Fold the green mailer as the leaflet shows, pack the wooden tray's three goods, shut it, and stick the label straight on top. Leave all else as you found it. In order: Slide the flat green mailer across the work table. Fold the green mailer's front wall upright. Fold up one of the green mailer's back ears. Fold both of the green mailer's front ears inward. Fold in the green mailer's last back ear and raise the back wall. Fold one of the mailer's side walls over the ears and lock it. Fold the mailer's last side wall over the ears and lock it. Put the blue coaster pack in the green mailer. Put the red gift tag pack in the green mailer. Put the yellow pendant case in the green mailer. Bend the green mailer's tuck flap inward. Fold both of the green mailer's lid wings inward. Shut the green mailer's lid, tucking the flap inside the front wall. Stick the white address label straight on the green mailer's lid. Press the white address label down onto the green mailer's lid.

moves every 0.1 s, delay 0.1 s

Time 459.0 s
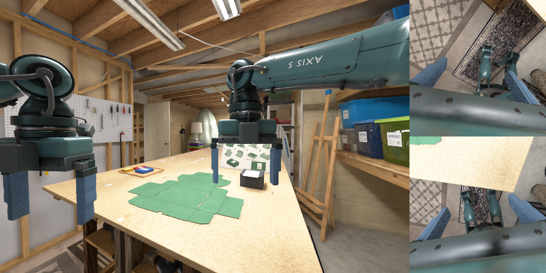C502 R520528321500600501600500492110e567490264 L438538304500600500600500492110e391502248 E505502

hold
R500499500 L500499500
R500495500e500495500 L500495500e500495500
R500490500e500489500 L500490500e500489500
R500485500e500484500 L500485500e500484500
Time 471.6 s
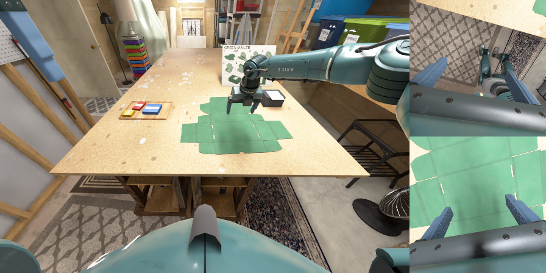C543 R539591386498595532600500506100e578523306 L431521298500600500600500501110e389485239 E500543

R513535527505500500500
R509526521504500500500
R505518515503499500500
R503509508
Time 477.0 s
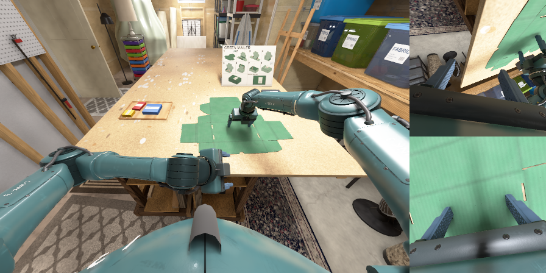C543 R543616394497593538600501505100e575540309 L521602312556569546495447585073e417575297 E500543

R500508464494499499500 L510516498
R500508461493500499500e522490492 L505508499
R500508461493500499500e521493492
R500507461493499499500
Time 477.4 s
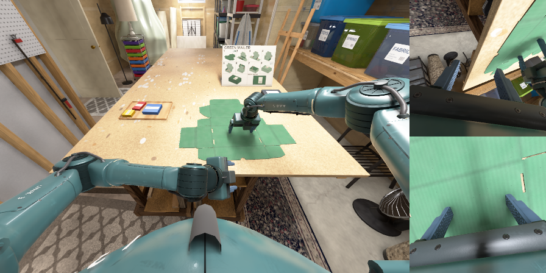C543 R543616382497595533600501505100e582535307 L524607312556569546495447585066e420578296 E500543

R500507460493499499500
R500507460493500499500
R501507460493500499500
R501508460492499499500e514501493
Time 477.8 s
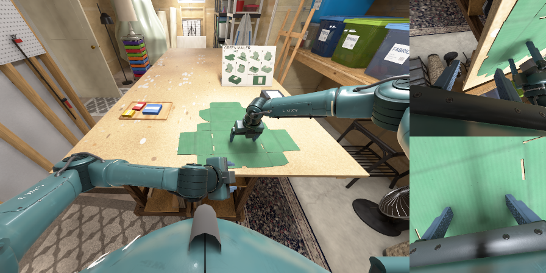C543 R543617364498597525600501506100e592530302 L524607312556569546495447585066e419579296 E500543

R500507460492499499500e514504493
R500507463493500499500
R501507467494500499500
R501507472494500499500
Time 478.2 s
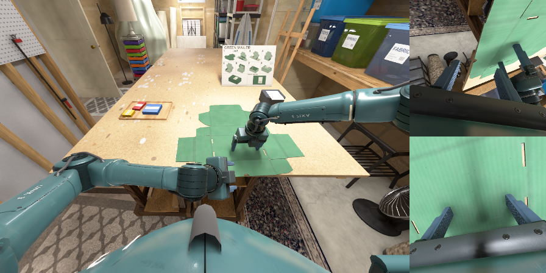C543 R543617350498598518600501506100e598529299 L524607312556569546495447585066e419578296 E500543

R501507479
R501507487
R501507492497499499500
hold
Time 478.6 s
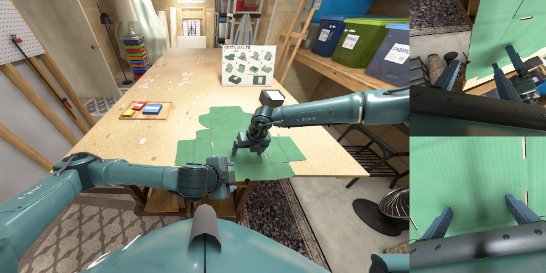C543 R543617346498599516600501506100e599529298 L524607312556569546495447585066e419578296 E500543

hold
hold
R501499497 L500505504
R499492499497500499500 L499510508
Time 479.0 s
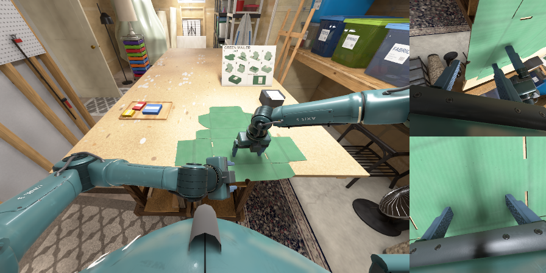C543 R544617345499599514600500506100e599529298 L524607312556569546495447585066e419579296 E500543

R487487515492500496500 L498512510
R474488528487499493500 L498512510e497499499
R478499527490499496500 L498512510
R492510519 L499512509
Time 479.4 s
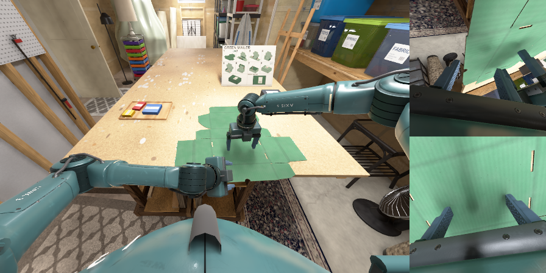C543 R536612352505600502600495507100e588529304 L524612316556569546495447585066e418579295 E500543

R501512509 L501512507
R501510503 L500512508
R501509501 L499512509500499500500
R501511500500500499500 L499510509500499500486
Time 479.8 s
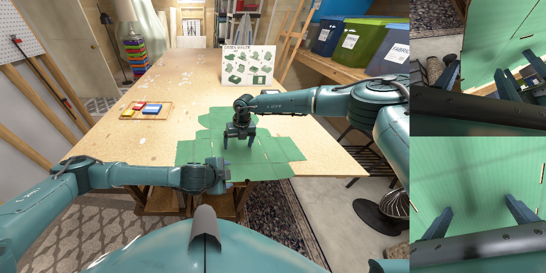C543 R536617356504600501600496507099e583534307 L523618320556569547495447585066e418580295 E500543

R502511500 L500501505
R502511500 L500491501500500500475
L500486502
L500485503500500500482
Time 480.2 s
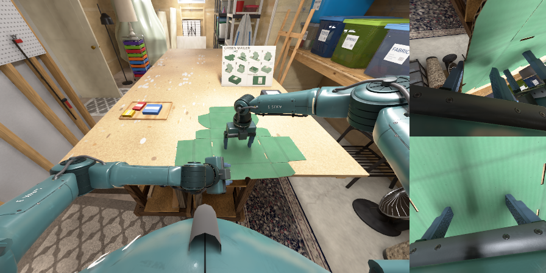C543 R536617357503600501600497507099e583534307 L523616320556569546495447585041e418580295 E500543

R502511498 L500485505
L500484507501499500489
L500486509
L500487513500500499493
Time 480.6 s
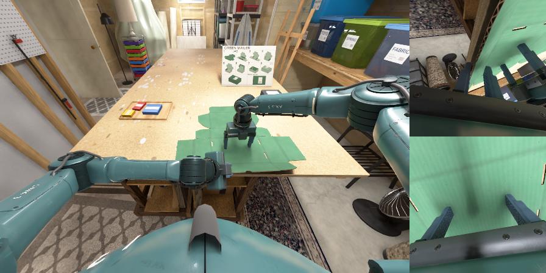C543 R535617357502600501600498507099e583534307 L523610321555569546495447585024e418577297 E500543

L500489516
L499492519499499500496
L498496518488499500500e500483508
L498499516476500499497
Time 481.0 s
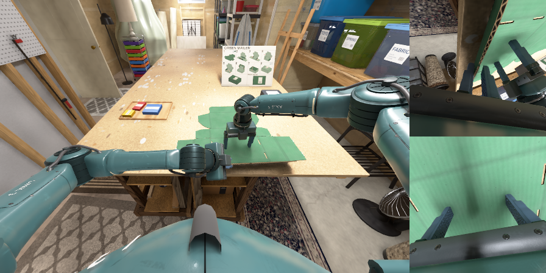C543 R535617357502600501600498507100e583534307 L523607327556572541495454589015e417572299 E500543

L499500513471500498500
L500500509473499498500
L500500506483500499500
L500500504494500499487
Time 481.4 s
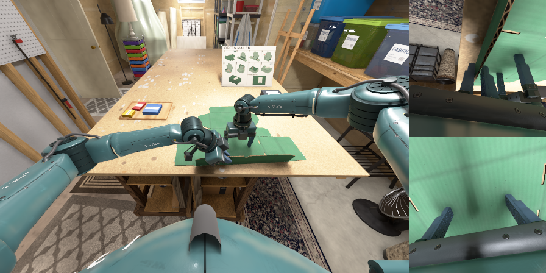C543 R535617357502600501600498507099e583535307 L523607330558581513494488599013e419568302 E500543

L500500502
hold
hold
R503508498499501498471
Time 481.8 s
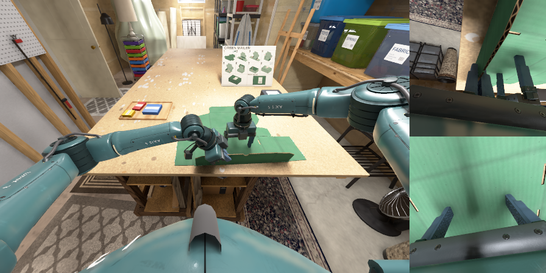C543 R535617357502600501600498507099e583534307 L523607330558580513494489599003e419568302 E500543

R507497502500504504500
R512482506501508510500 L497500501
R513471511504512519500 L485498498499500500500
R513471514504514526500 L471497494499501500500
